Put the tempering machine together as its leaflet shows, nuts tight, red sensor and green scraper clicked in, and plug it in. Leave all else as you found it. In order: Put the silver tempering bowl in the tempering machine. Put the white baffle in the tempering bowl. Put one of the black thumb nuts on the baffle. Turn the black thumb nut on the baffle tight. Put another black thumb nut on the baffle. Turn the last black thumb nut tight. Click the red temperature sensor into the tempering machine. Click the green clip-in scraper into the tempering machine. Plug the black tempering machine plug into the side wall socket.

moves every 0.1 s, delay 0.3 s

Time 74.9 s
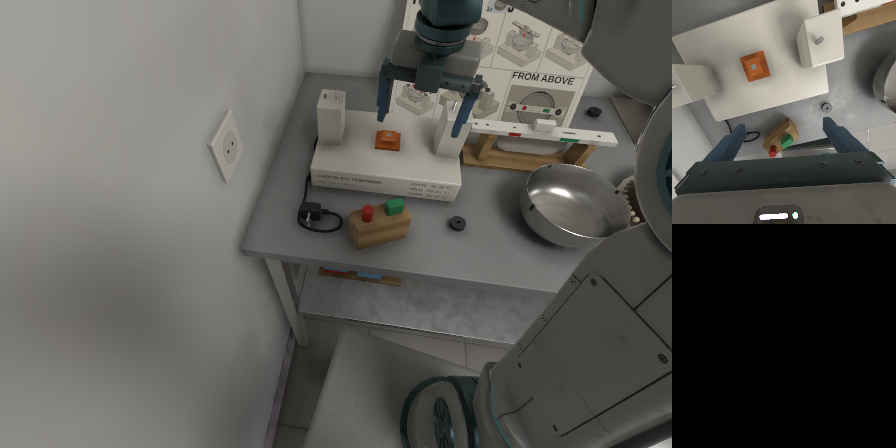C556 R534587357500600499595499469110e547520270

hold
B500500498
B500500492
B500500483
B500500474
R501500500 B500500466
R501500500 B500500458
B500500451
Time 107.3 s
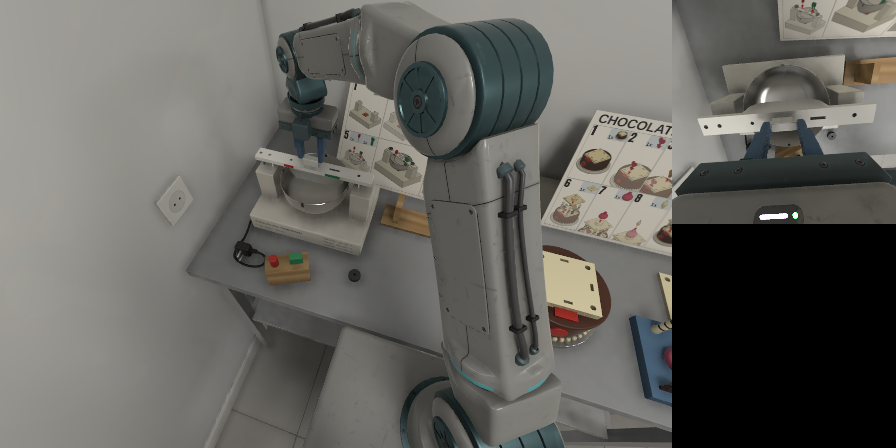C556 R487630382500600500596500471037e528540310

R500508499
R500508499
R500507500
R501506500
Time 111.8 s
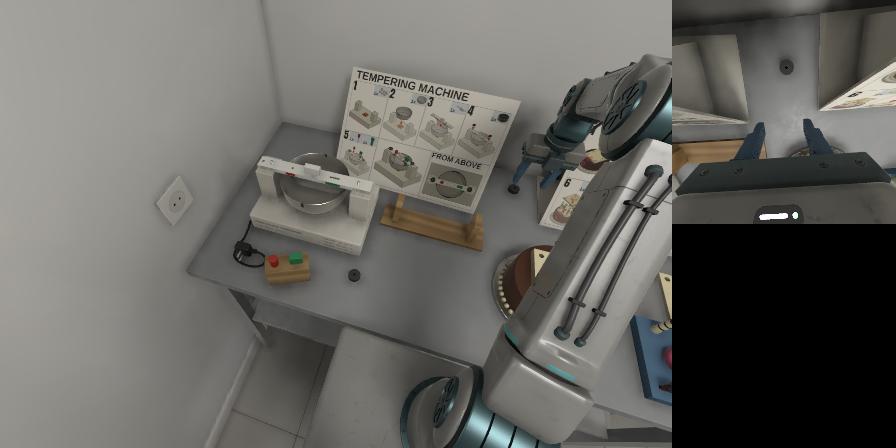C556 R622655386499600499596500471054e586555318

R506516521
R504511513
R502505506
hold
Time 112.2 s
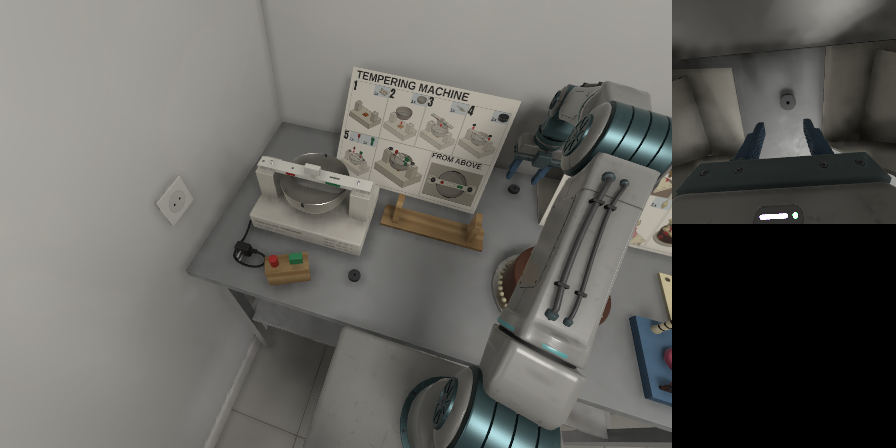C556 R627666400500600499596500471054e590573328

hold
hold
hold
R503510499
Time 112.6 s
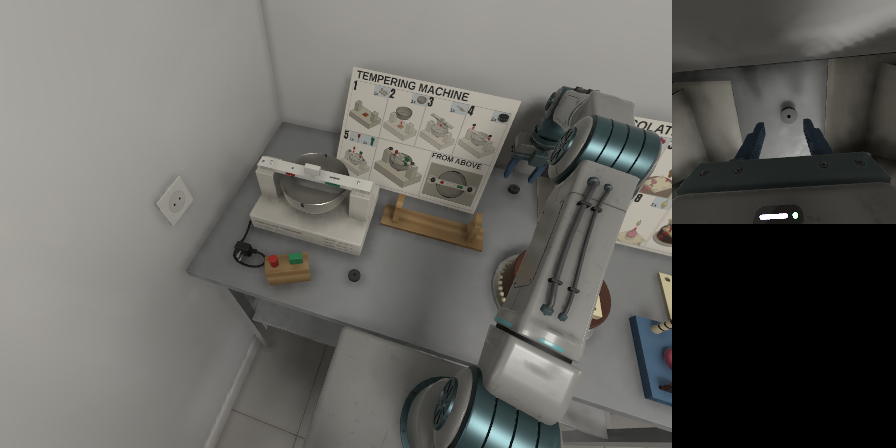C556 R628669403500600500596500471054e590578330

R506520498500500500496
R506525498
R504522499500500500496
R501517500
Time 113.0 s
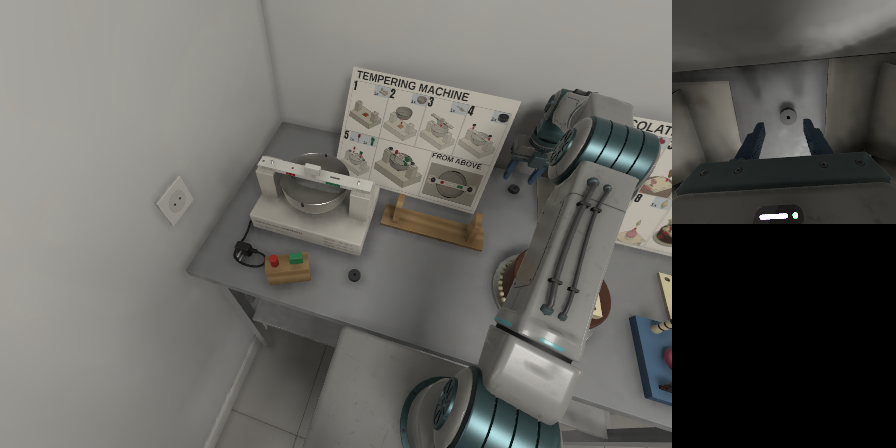C556 R629672403500600500596500471054e591579331

R500512500
R500506500
R500502500
hold
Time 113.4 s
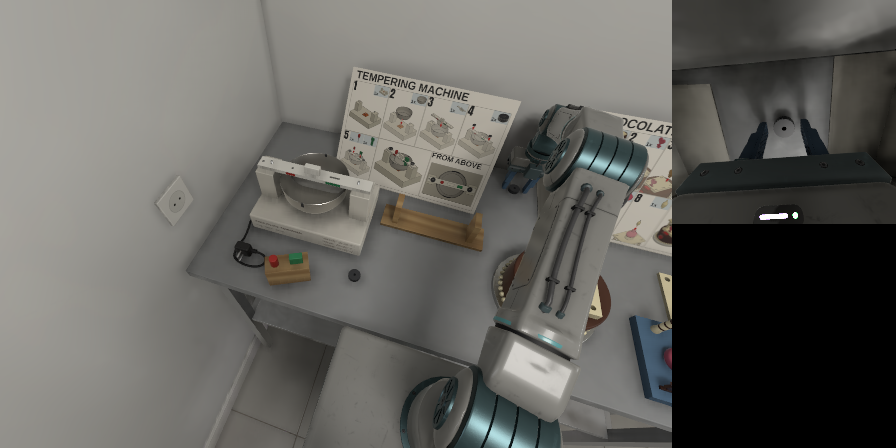C556 R630681403500600499596500471046e592585332

R500500500500500500460
R500500500500500500460
R500500500500500500460
R500500500500500500490
R500500500500500500490
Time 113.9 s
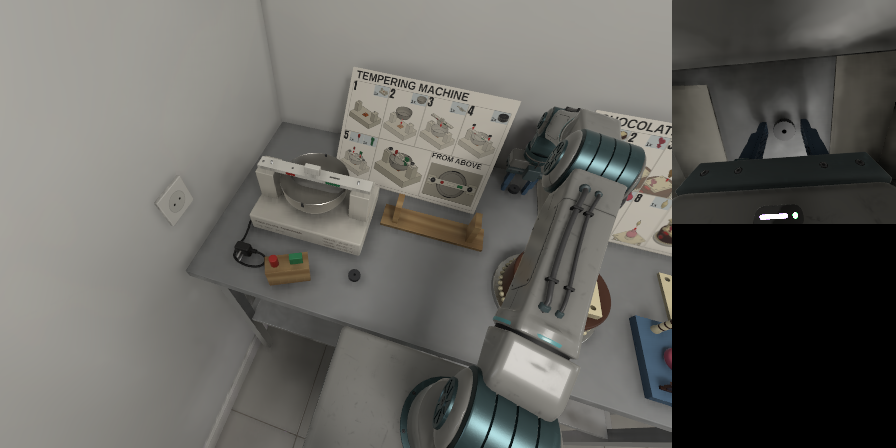C556 R630682403500600500596500471046e592586332

R500499500500500500490
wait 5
R498487499
R495474496
R490463486
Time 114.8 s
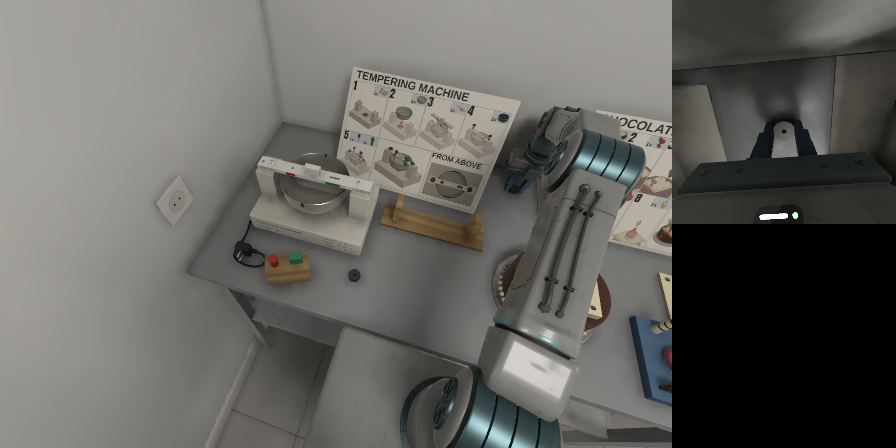C556 R630681403500600500596500471027e592586332

R486461474
R484459466
R483460464500499500500e490448469
R480461465499495501500
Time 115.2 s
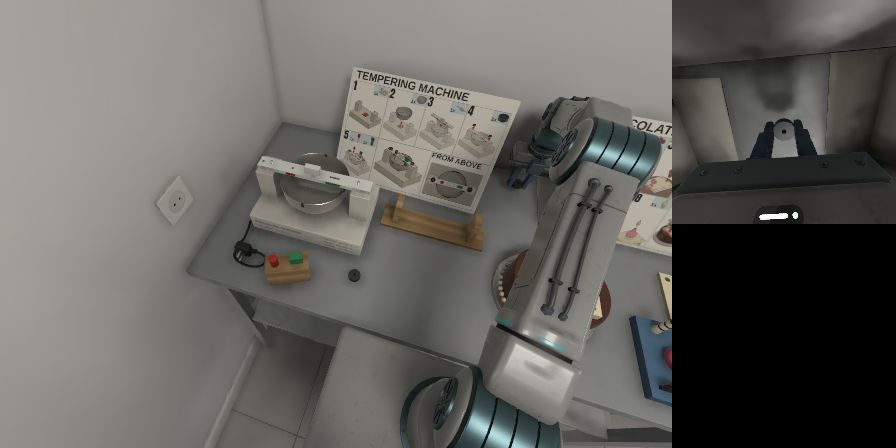C556 R628672400500600500596500471027e591576329

R476462466499490501500
R469465470499481500500
R464468475499471500500
R460474482499464500500
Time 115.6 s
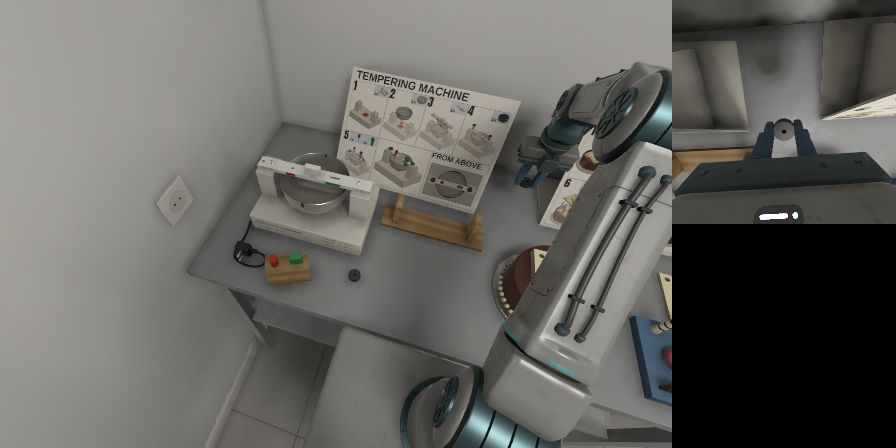C556 R621655386500600500597500474027e586554317

R460480487499459500500
R460486492499458500500
R462489495500458501500
R462491497500458501500
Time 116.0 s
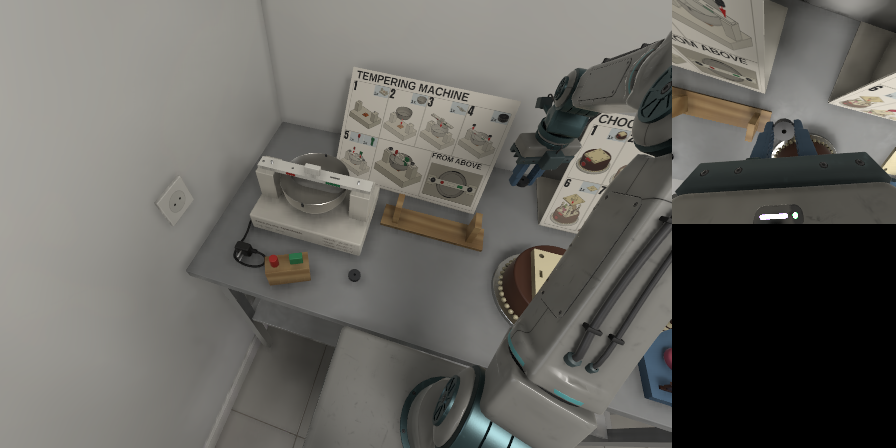C556 R606642375500600500599500512027e579539304

R463491498500458500500
R463492498499458500500
R463493499500458500500
R463494499500458500500
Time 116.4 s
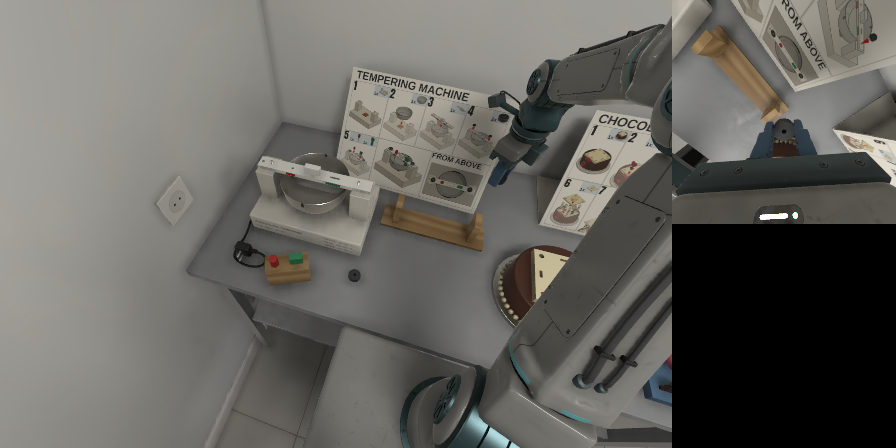C556 R590636372500600500573500568027e574534297

R463494499500458500500
R463495500500458500500
R463496500500458501500
R463497500500458501500
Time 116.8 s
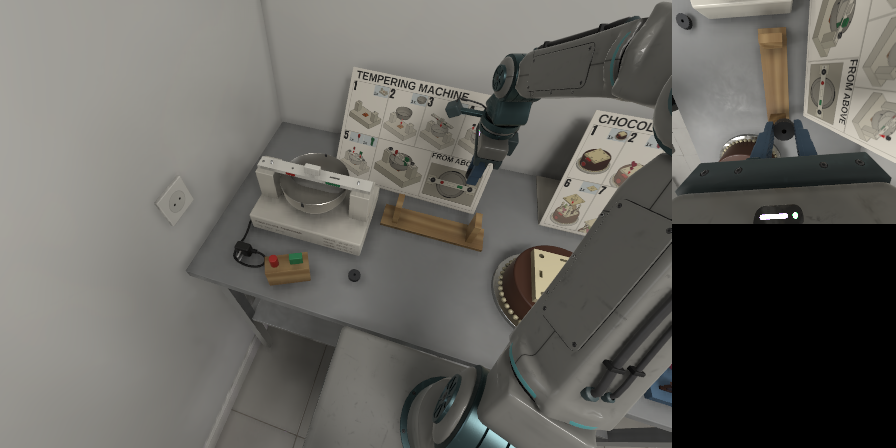C556 R574633371500600500519500598027e572531295

R464498501500458500500
R464499501500458500500
R463499502500458500500
R463500502500459500500
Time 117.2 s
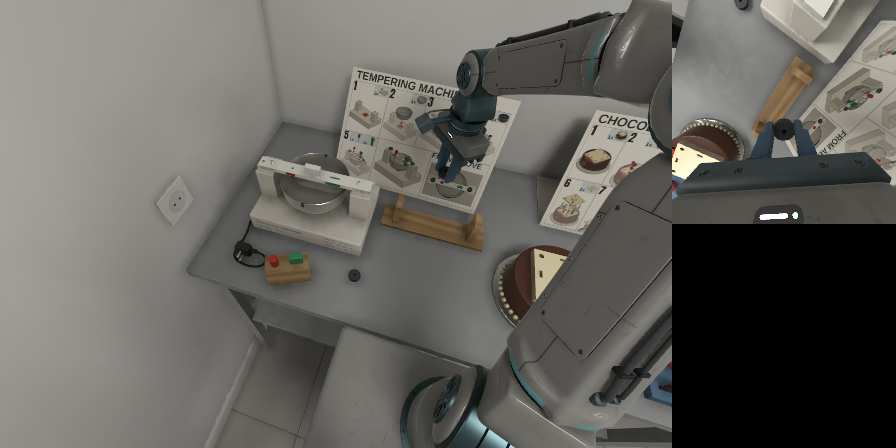C556 R558631371500600500457500591027e570531295

R463501502500459500500
R464502502500458501500
R464502503500458501500
R464501503500459500500
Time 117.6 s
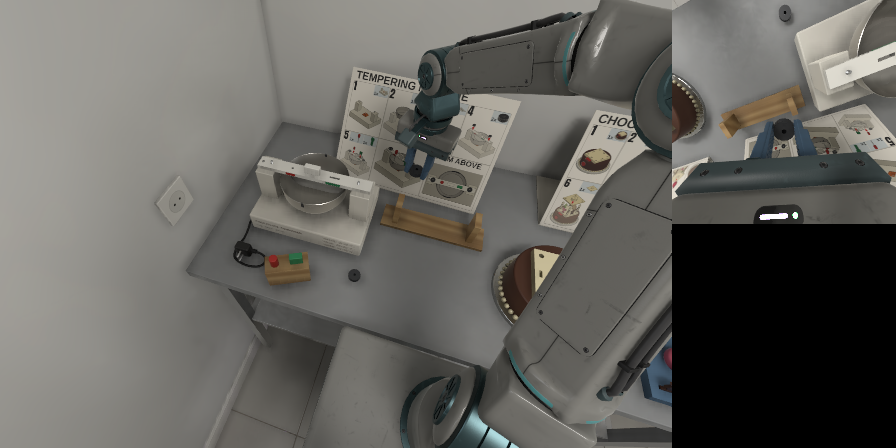C556 R542631372500600500413500549027e570533298

R464501503500460500500
R468501502500464500500
R474501502500470500500
R482501501500479500500e502510512
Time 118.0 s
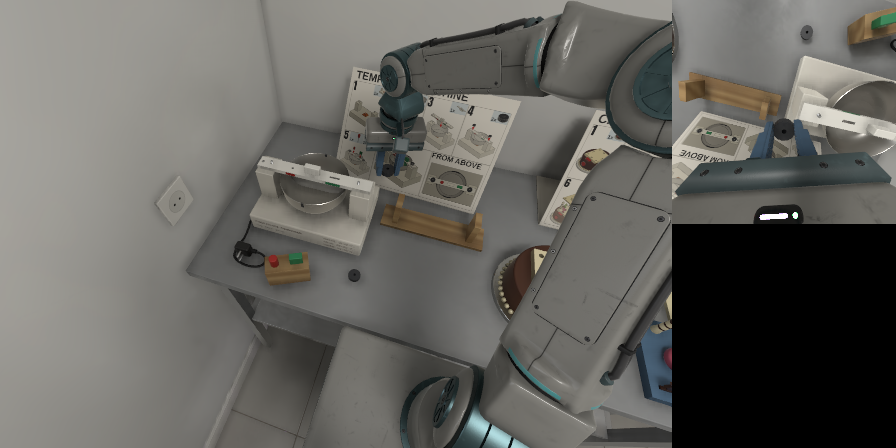C556 R527632373500600500401500489027e570537305

R488501500500486501500e506510510
R495500500500493501500e505507506
Re502503502
hold
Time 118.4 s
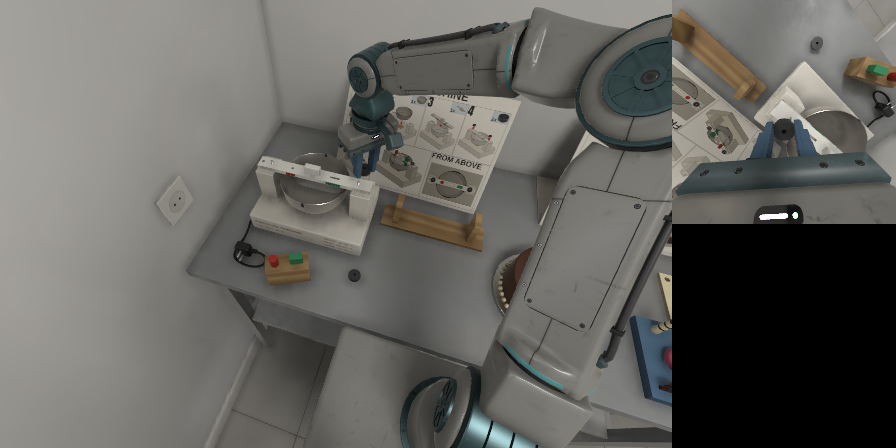C556 R515632373500600500415500447027e569542312

hold
hold
hold
hold
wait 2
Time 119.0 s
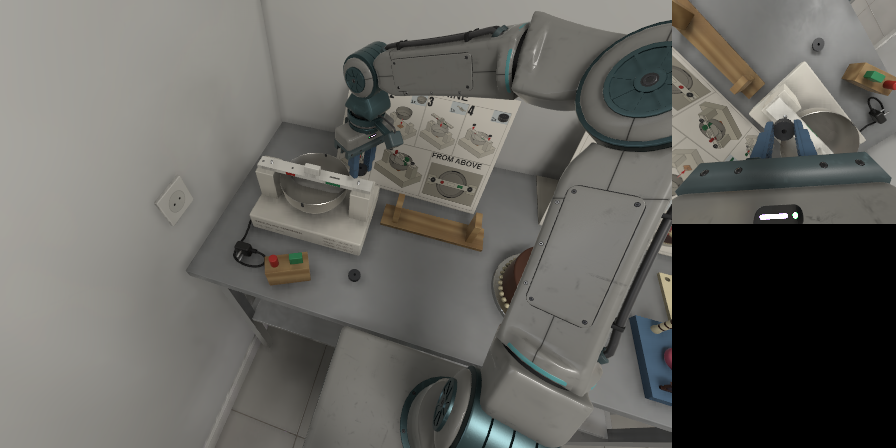C556 R514632373500600500419499441027e570543313

R499508499
R498515499
R498515500
R499510500
R500507499
R501506499
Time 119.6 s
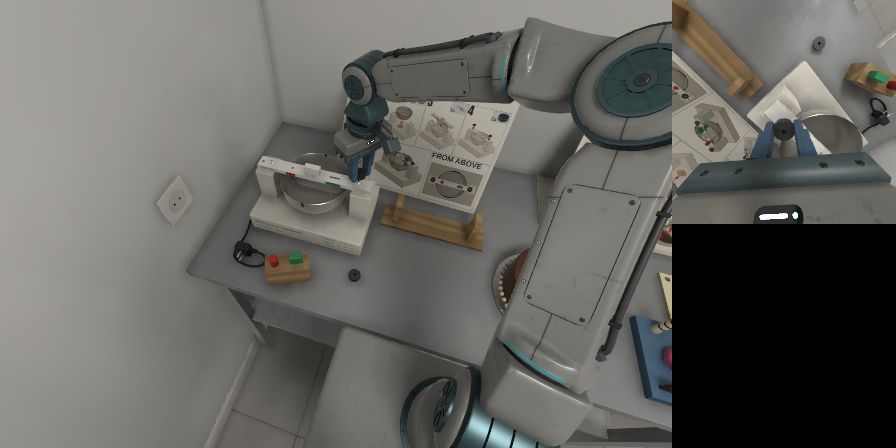C556 R513636373500600500419499441027e570544314

R501505500
R501507500
hold
hold
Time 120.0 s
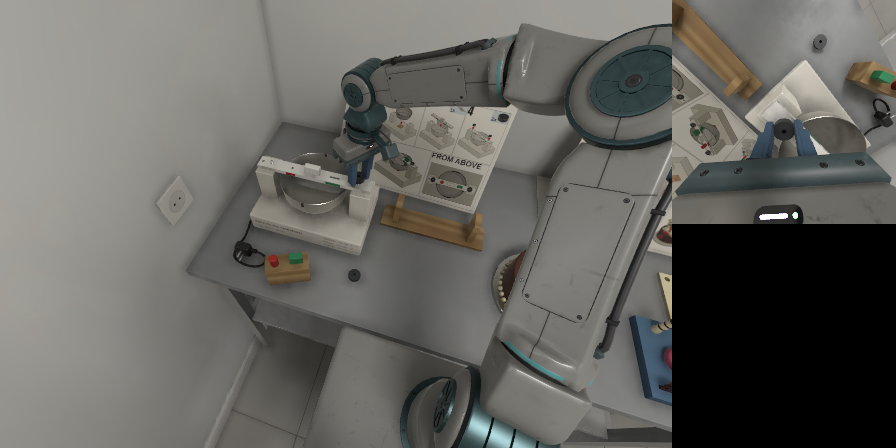C556 R513638373499600500419499441027e570545316

R501503500
R502500500
R502499500
hold
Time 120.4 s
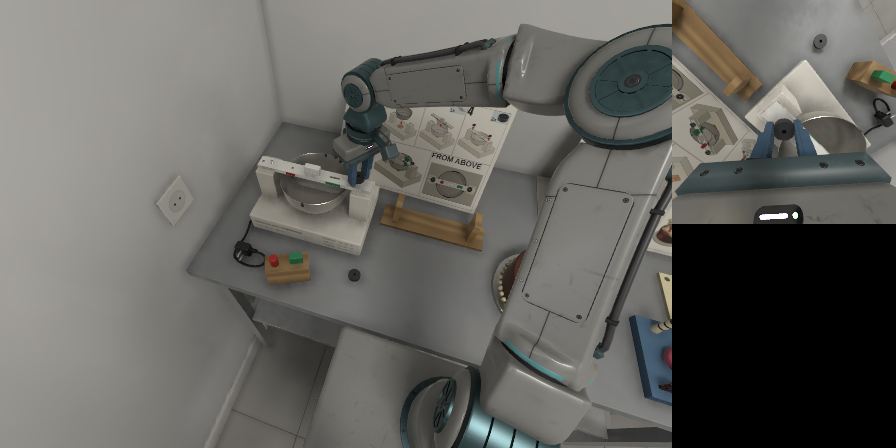C556 R513638373499600500419499441027e570545316

R500501499
R500503500
R500505500
R500504500
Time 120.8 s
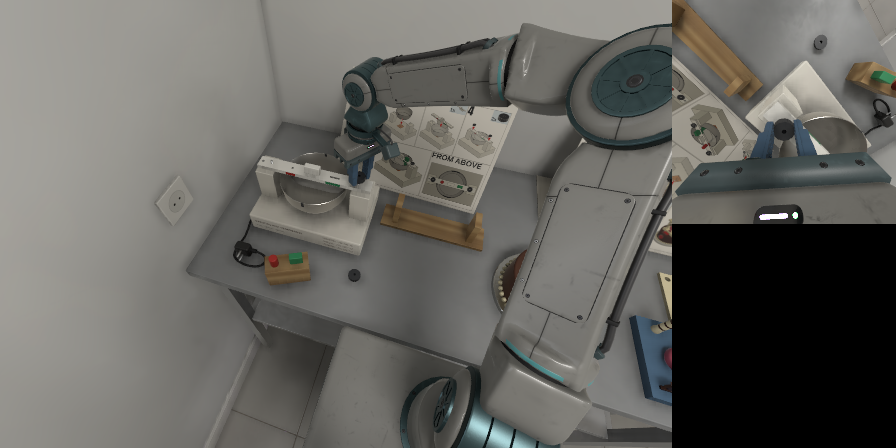C556 R513638373499600500419499441027e570545315

hold
R500502501
hold
hold
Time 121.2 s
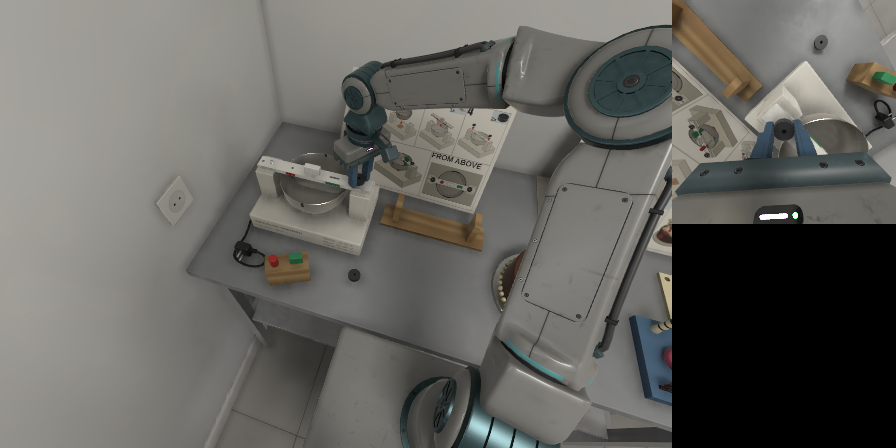C556 R513640373499600499419499441027e570546316

R500502501500523499500
R500502501500546499500
R500502501500556500500
R500501501500557500500
R500501501500558499500
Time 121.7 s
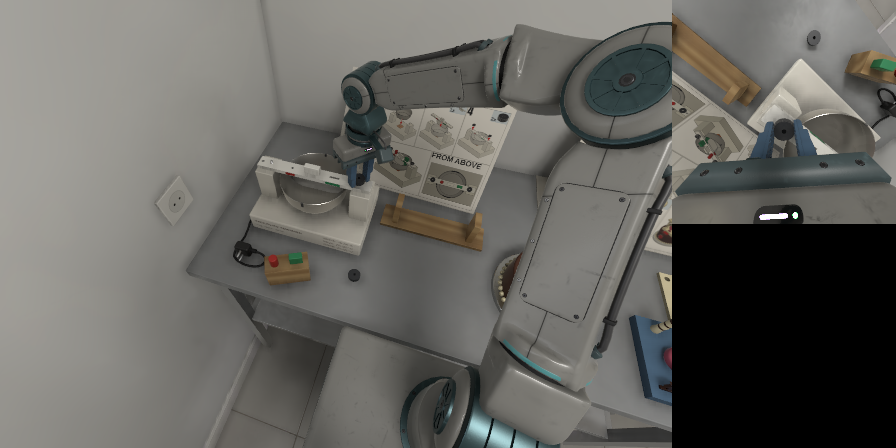C556 R513640373500600499408499461027e569545316

R500501501500557499500
R500501501500557500500
R500501501500557500500
R500501501500557499500
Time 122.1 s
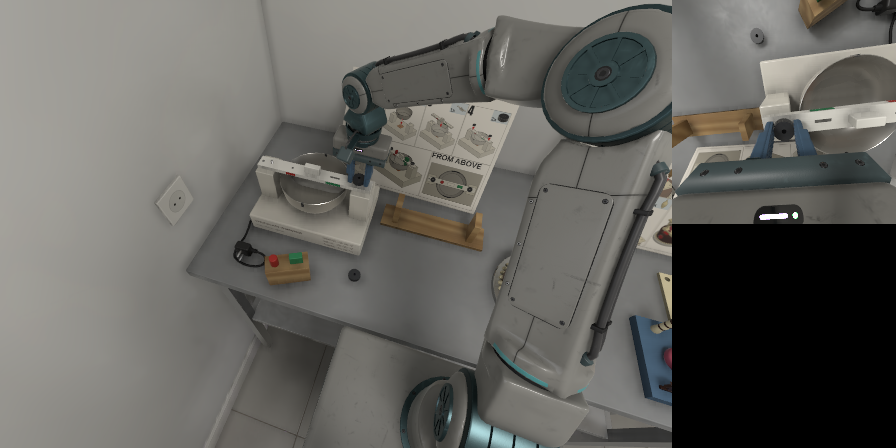C556 R513640373500600499409500542027e561540312

R500501501500557500500
R500500501500557500500
R500500501500556500500
R500500501500556500500
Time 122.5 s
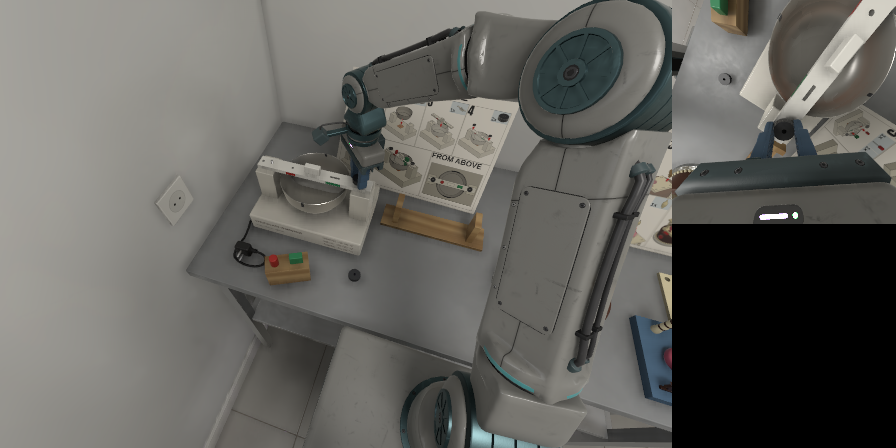C556 R513640373500600500470500596027e554537309

R500500500500557500500
R500500500500557500500
R500500500499556500500
R500500500500556500500
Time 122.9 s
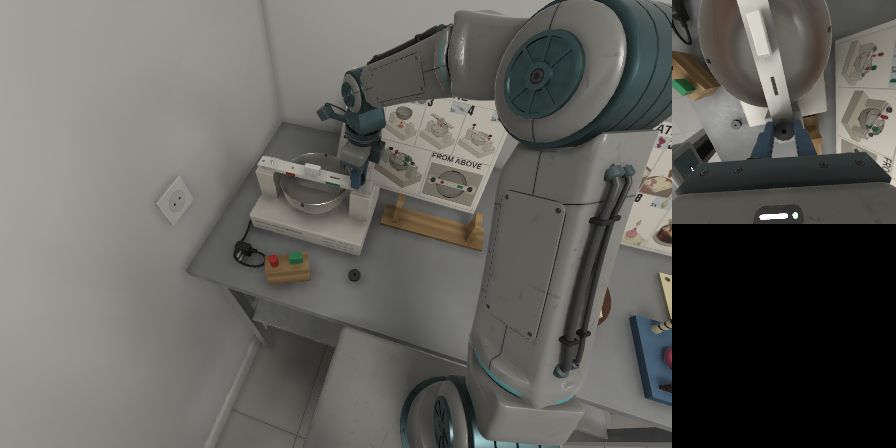C556 R513640373500600500551500586027e547535306

R500500500500556501500
R500500500499557501500
R499500500499557501500
R499499500500556501500
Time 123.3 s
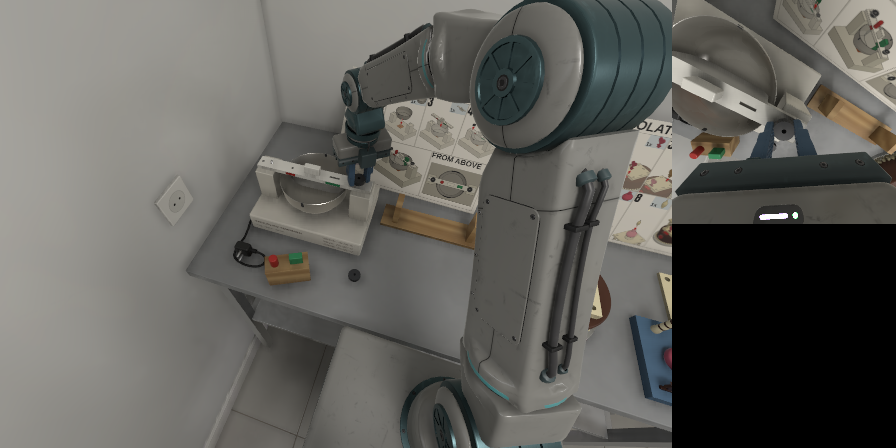C556 R514640373500600500598500520027e541534304

R499499500500556501500
R499499500500557501500
R499499500500557501500
R498499500500556501500
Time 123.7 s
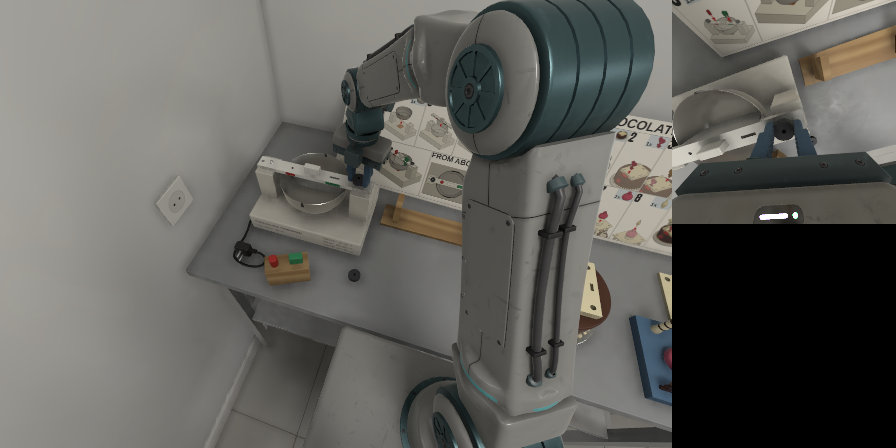C556 R514640373501600500581499441027e535533302

R498499500500556501500
R498499501500557501500
R498499501500557501500
R498499501501556501500
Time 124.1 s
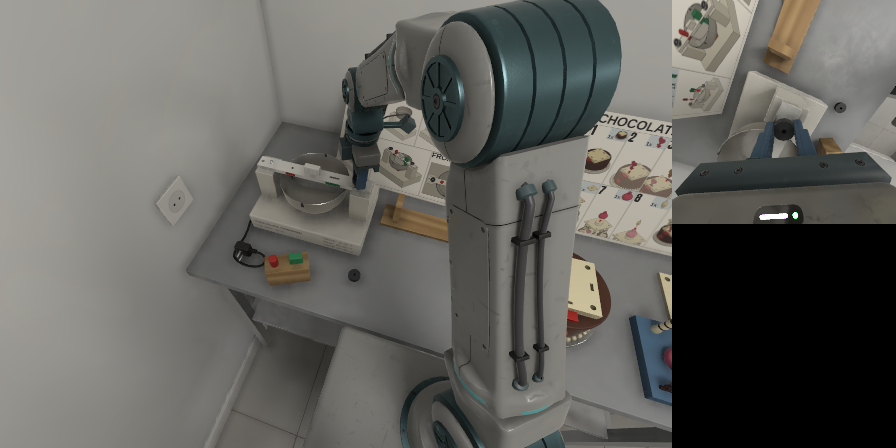C556 R514640373501600499510499400027e530534301

R498499501500556501500
R498499501500557501500
R498499501500553500500
R498499501500533500500
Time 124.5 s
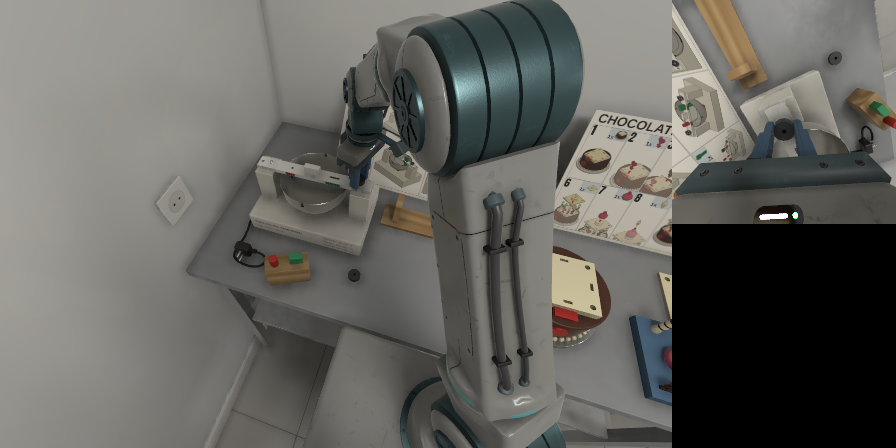C556 R514640373500600499433499426027e525534299

R498499502501512500500
hold
hold
R498499502501477500511
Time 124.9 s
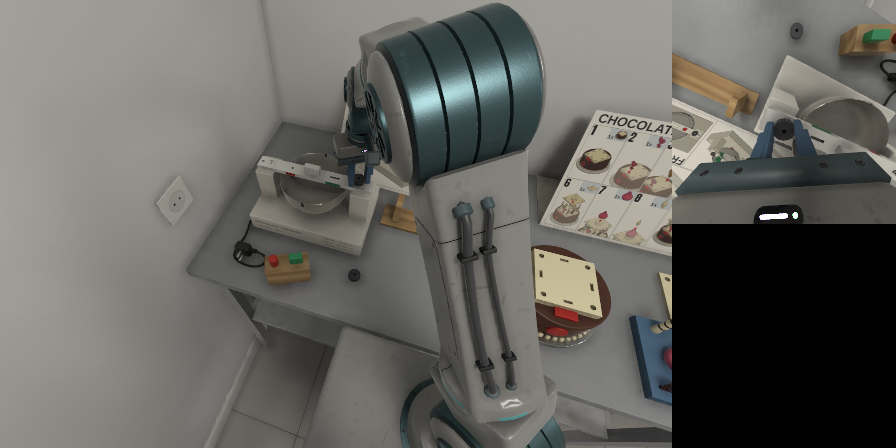C556 R514640373500600499402500478027e520535298

R498499502501453500500
R500499501501443500500
R501500499500443500500
R501500499500443500500
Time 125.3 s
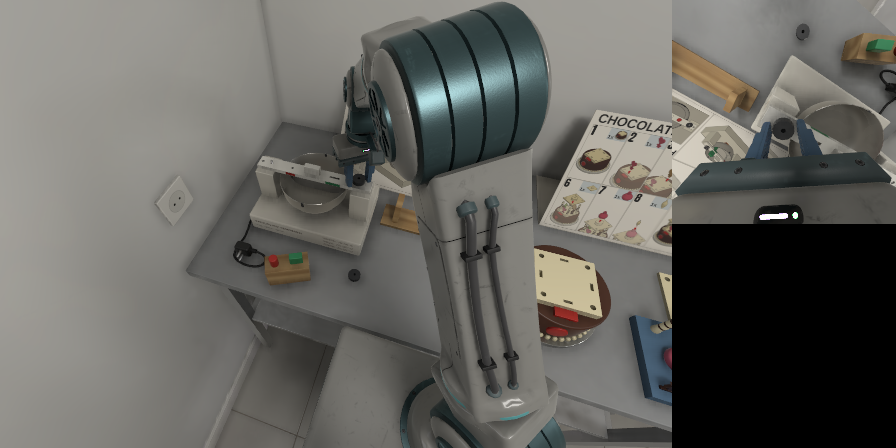C556 R513640373500600500409500458038e520535298

R500500500500443500500
R501500500500444500500
R501500500500444500500
R500500500501444500500
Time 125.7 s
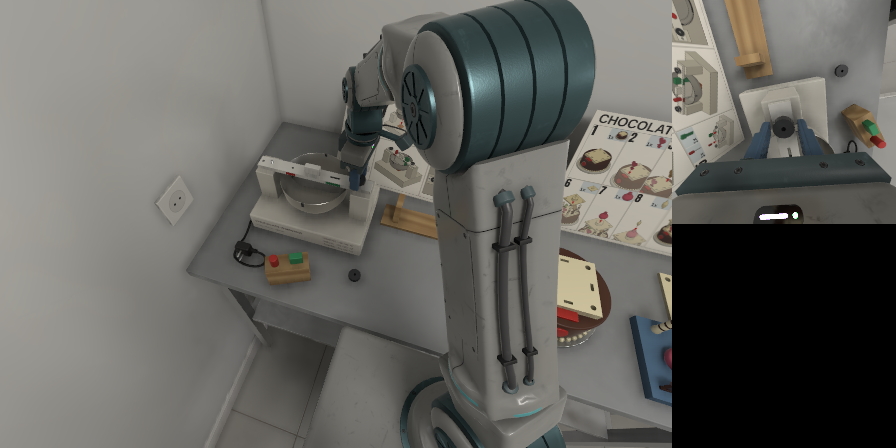C556 R513640373500600500471500404038e526534300

R500500500501443500500
R500499500500443500500
R501500500500444500500
R500500500500444500500
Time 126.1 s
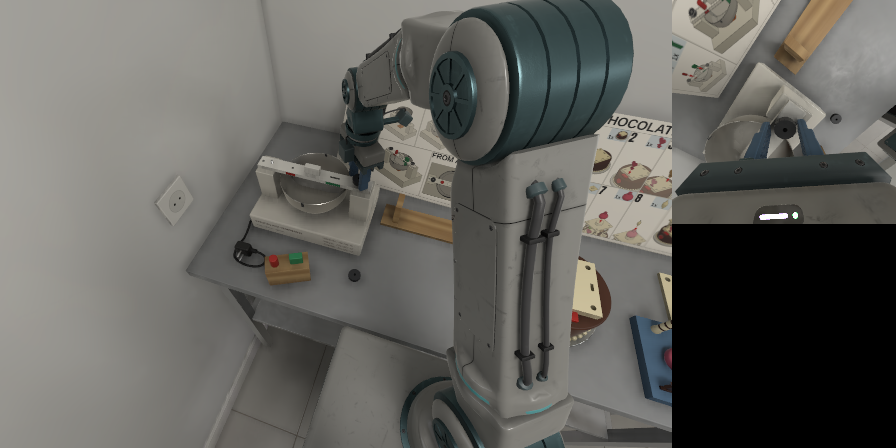C556 R513640373500600500552500414038e532533301

R500500499500444500500
R500500500500443500500
R501500500500443499500
R501500500500444499500
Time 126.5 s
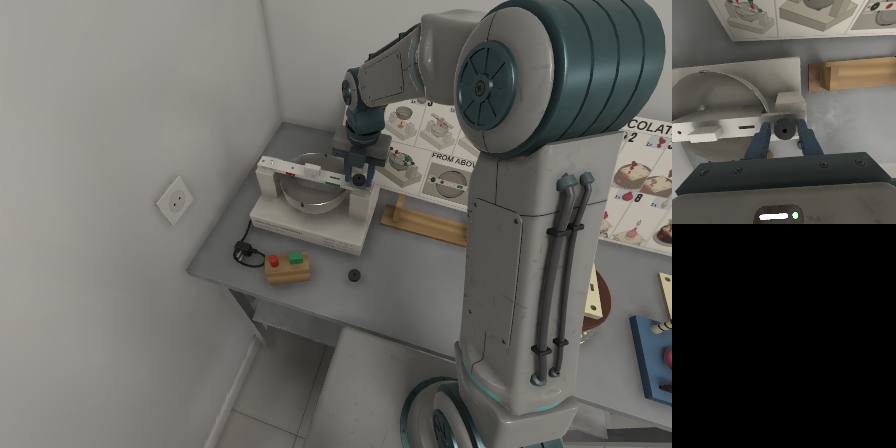C556 R513640373500600500598500481038e537533303

R500500500500444500500
R500500500500444500500
R501500500500443500500
R500500499500443500500
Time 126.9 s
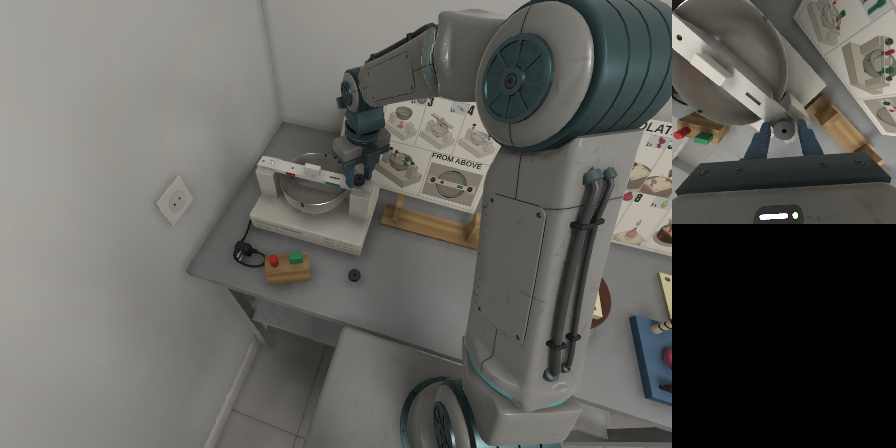C556 R514640373500600500580500560038e542534305

R500500500500444500500
R500500500500444500500
R501500500500444500500
R501500500500443500500
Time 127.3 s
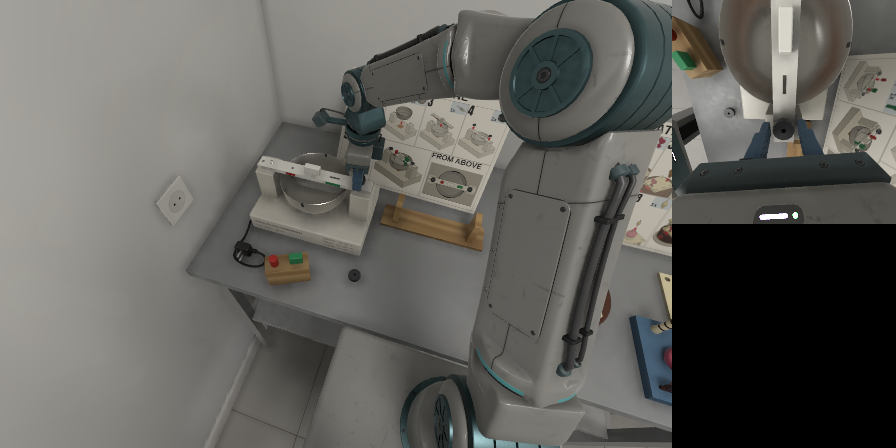C556 R513640373500600500508500600038e548535307

R500501500500443500500
R500501500500444500500
R500500500500444500500
R501500499500444500500
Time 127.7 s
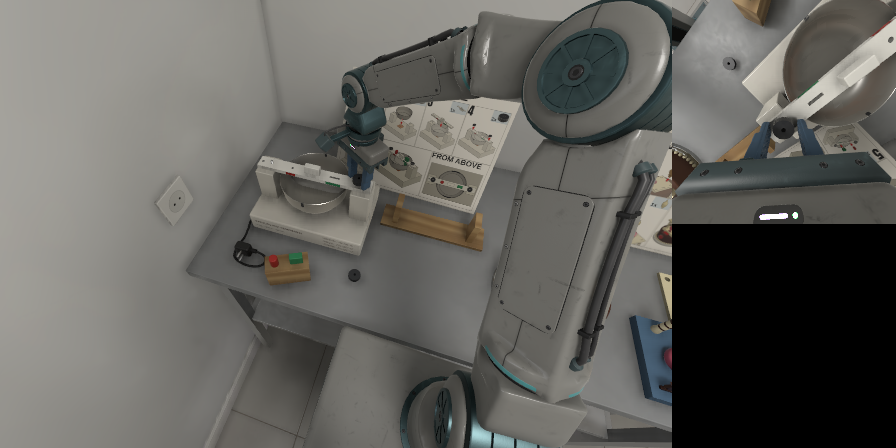C556 R514640373500600500432500573038e555537309

R501500500500444500500
R500500500500443500500
R500500500500447500500
R500500500500467500500
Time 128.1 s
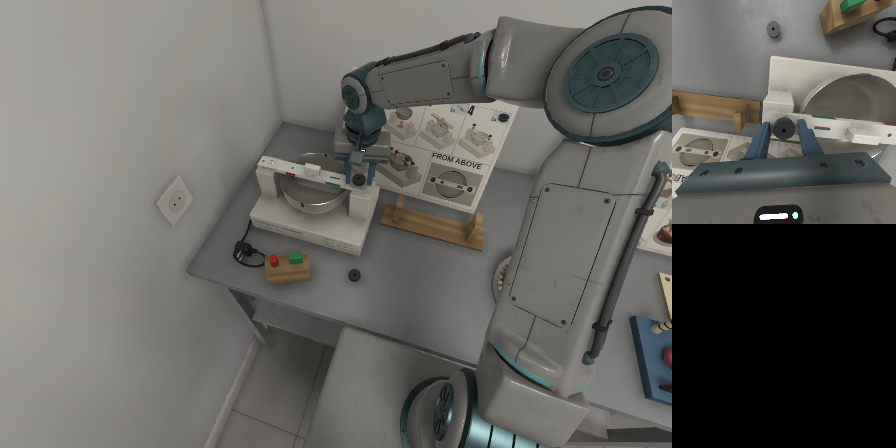C556 R514640373500600500400500499038e562540312

R500500500500492500462
R500500500500522501500
R500500499500544501500
R500500500500555500500
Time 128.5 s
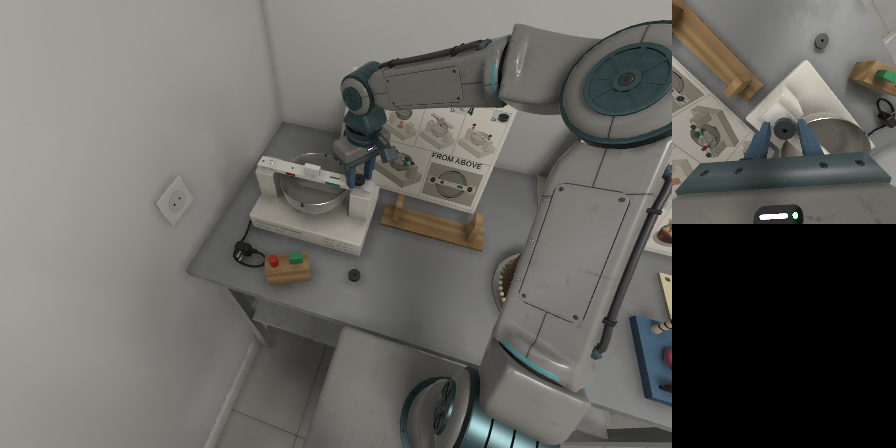C556 R513640373500600500419500442038e568545315

R499500500500557500500
R500500500500557500500
R500499500499556500500
R500499500500556500500
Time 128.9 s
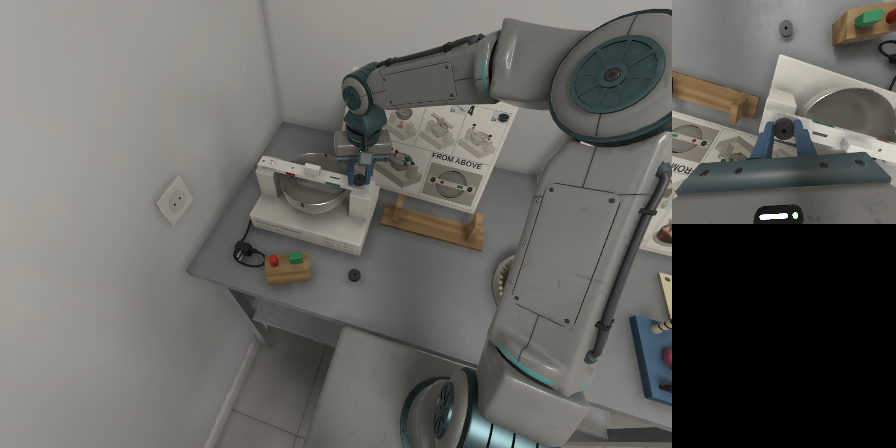C556 R514640373500600500400500502027e564541313

R500499500500556500500
R500499500500557500500
R500499500500557500500
R500499501500556500500
